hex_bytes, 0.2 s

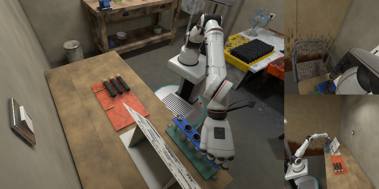R 335 629 234, 25 97 -5, -21 0 -98, 20, tips 21 39 177, 21 96 178, 10 64 89, -15 61 79, -31 60 72. Base. Camera 782, 2 74 67, 100 -3 0

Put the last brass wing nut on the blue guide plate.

7E77FD82F800800800F75800800800800800800800800800800800800800800800800800800
